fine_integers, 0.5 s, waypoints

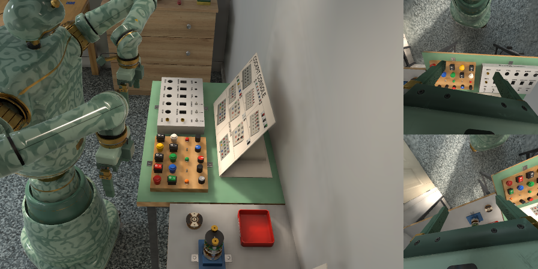R 425 -308 259, 0 0 -100, 0 100 0, 110. L 342 71 219, 0 0 -100, 0 100 0, 110. Base. Camera 689 -885 969, -8 73 -68, 99 15 5
42452,-30848,25933,-13,-31407,-1,11000,34156,7124,21950,13,-31401,0,11000,0,0,0

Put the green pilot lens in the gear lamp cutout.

42454,-30860,25922,-11,-31413,-3,11000,34154,7113,21947,13,-31409,-5,11000,719,-9149,-1003
